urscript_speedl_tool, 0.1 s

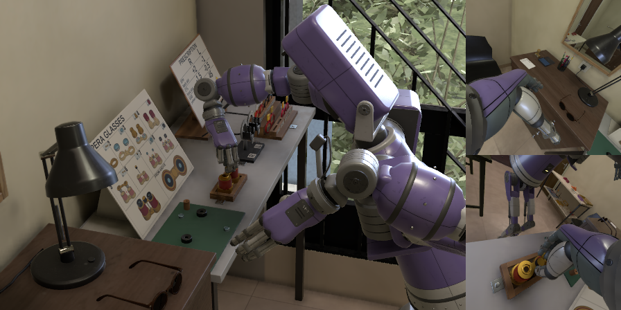R -40 1089 1953, 1 100 -1, 37 -1 -93, 23, tips 15 28 124, 24 65 125, 6 66 125, -10 40 66. L 32 786 1180, -39 67 63, 72 -20 66, 96, tips 15 12 123, 21 -106 124, 4 -106 125, -13 -107 122. Base. Camera 1169, -1 48 88, 100 2 0

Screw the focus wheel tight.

speedl(in_tool([0.000, 0.000, 0.000, 0.00, 0.00, 0.00]), a=5) # right
rq_move(207) # right
set_thumb([-0.001, 0.044, 0.000]) # right
set_index([0.000, -0.036, 0.000]) # right
set_middle([0.000, -0.031, 0.000]) # right
set_ring([0.000, 0.000, 0.000]) # right
speedl(in_tool([0.000, 0.000, 0.000, 0.00, 0.00, 0.00]), a=5) # left
rq_move(0) # left
set_thumb([0.000, 0.000, 0.000]) # left
set_index([0.000, 0.000, 0.000]) # left
set_middle([0.000, 0.000, 0.000]) # left
set_ring([0.000, 0.000, 0.000]) # left
set_base([0.000, 0.000, 0.00])
